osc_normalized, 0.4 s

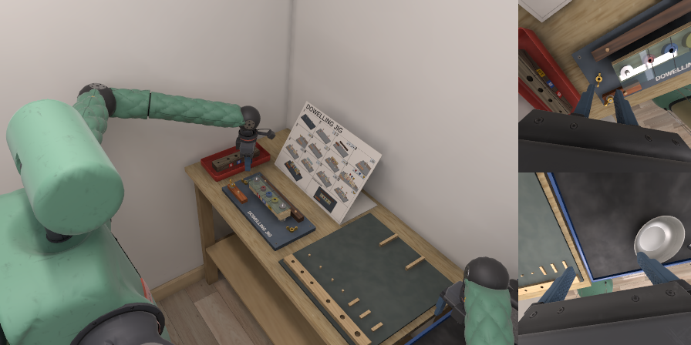R 811 -331 200, 0 0 -100, 0 -100 0, 110. L 746 569 127, 0 -1 -100, -63 -78 0, 35. Camera 72 -575 1210, 41 65 -65, 85 -53 1

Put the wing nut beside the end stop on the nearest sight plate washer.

[0.003, 0.001, -0.002, 0.000, 0.000, 0.000, -1.00, 0.002, 0.081, -0.333, 0.007, -0.004, 0.125, 0.36]
